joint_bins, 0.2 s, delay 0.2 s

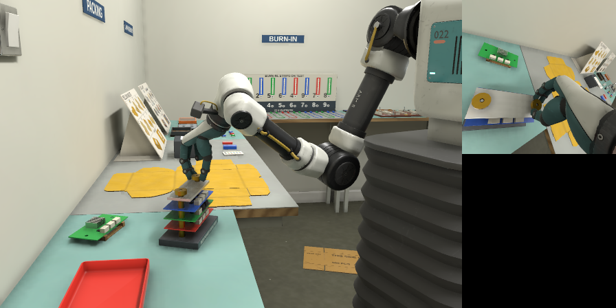R joints 15 10 112 -24 -107 52, 430 -365 929, -1 0 -100, 44 -90 -1, 19, tips 16 30 124, 24 64 125, 6 65 125, -10 40 61, -21 40 55. Torso joints 364. Base. Camera 757 500 1190, -42 -88 -22, -90 43 0

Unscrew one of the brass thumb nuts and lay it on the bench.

108 173 139 192 163 107 10 128 128 128 128 128 128 128 128 128 128 129 127 127 128 127 128 128 128 128
